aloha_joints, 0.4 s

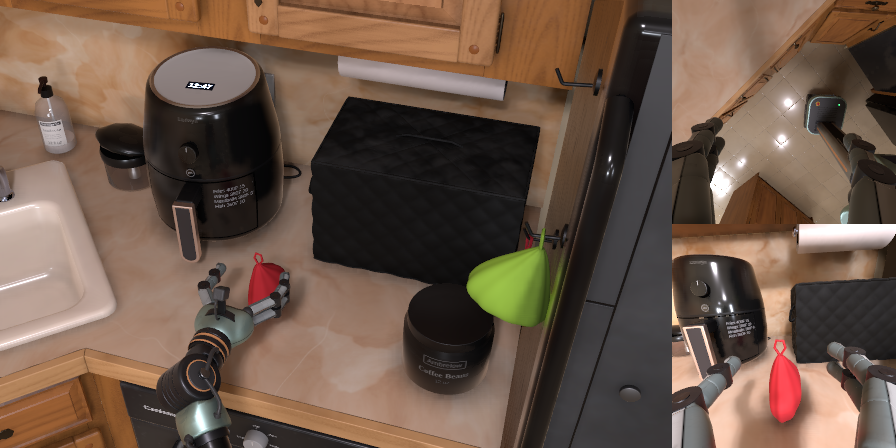R joints 19 0 101 -62 -54 140, 658 -404 131, 70 -71 -4, -71 -70 0, 94, tips 0 -56 146, 12 55 147, -12 55 147. L joints 16 137 85 136 -110 86, 323 498 430, 0 0 -100, 0 -100 0, 126, tips 0 75 145, 12 -74 147, -12 -74 147. Torso joints 669. Camera -225 -90 1027, 68 -36 -64, -47 -88 0
[0.282, 2.392, 1.477, 2.371, -1.919, 1.502, 1.00, 0.000, 0.075, 0.145, 0.012, -0.074, 0.147, -0.012, -0.074, 0.147, 0.330, 0.002, 1.759, -1.078, -0.934, 2.447, 0.75, 0.000, -0.056, 0.146, 0.012, 0.055, 0.147, -0.012, 0.055, 0.147, 0.669]

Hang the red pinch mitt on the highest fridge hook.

[0.270, 2.409, 1.454, 2.384, -1.926, 1.487, 1.00, 0.000, 0.075, 0.145, 0.012, -0.074, 0.147, -0.012, -0.074, 0.147, 0.338, 0.005, 1.768, -1.064, -0.943, 2.429, 0.75, 0.000, -0.057, 0.146, 0.012, 0.055, 0.147, -0.012, 0.055, 0.146, 0.626]
